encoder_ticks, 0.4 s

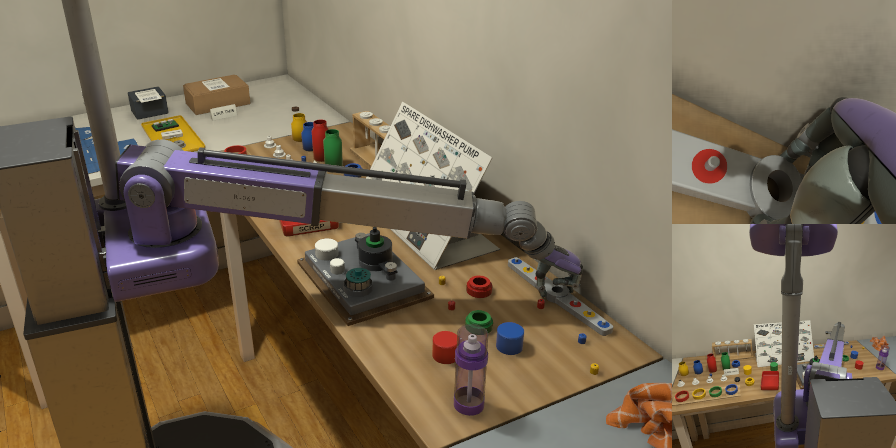R joints 22 82 294 12 -47 -20, 873 -293 860, 0 -1 -100, 99 -13 0, 27, tips 15 14 122, 15 77 123, 6 36 87, -9 32 78, -18 32 70. Torso joints 662. Base. Camera 44 -1498 1856, 22 84 -50, 96 -28 -5
2303,2987,294,2184,1515,1815,27,15,14,122,15,77,123,6,36,87,-9,32,78,-18,32,70,662,0,0,2048

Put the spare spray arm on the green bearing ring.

2303,2987,294,2184,1515,1815,9,16,27,120,16,63,121,6,34,83,-9,31,74,-17,31,67,662,0,0,2048
